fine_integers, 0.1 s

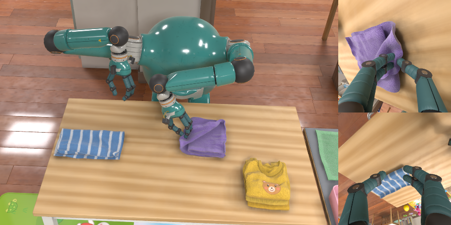R 401 -240 919, 20 0 -98, 49 87 10, 37, tips 0 -28 146, 12 27 147, -12 26 147. L 489 11 809, 16 43 -89, -30 -83 -46, 2, tips 0 12 147, 12 -7 148, -12 -8 148. Base. Camera 1650 -30 1993, -73 -1 -68, -4 100 2
40089,-23993,91904,7622,28422,734,3698,0,-2764,14567,1151,2656,14656,-1151,2632,14651,48880,1129,80908,-26267,4654,-1190,218,0,1200,14693,1151,-687,14784,-1152,-769,14793,0,0,0

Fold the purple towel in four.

40095,-23992,91902,7622,28422,735,3765,0,-2774,14564,1151,2691,14647,-1152,2687,14640,48907,1188,81254,-26320,4722,-1189,0,0,-201,14112,1152,287,14310,-1151,372,14306,-4,20,1
